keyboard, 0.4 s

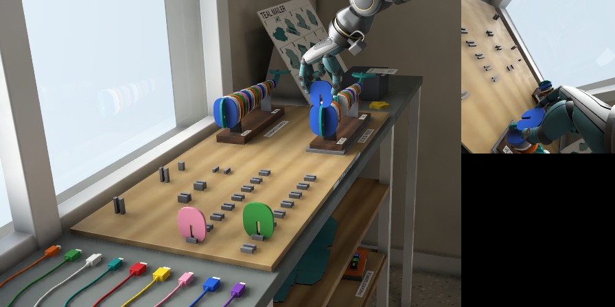R 161 290 1161, 11 97 24, -90 -1 44, 27, tips 13 13 104, 13 65 106, 5 38 52. Base. Camera 457, -2 34 94, 100 6 0

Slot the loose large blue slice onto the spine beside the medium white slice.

> d33 r3 w80 x15
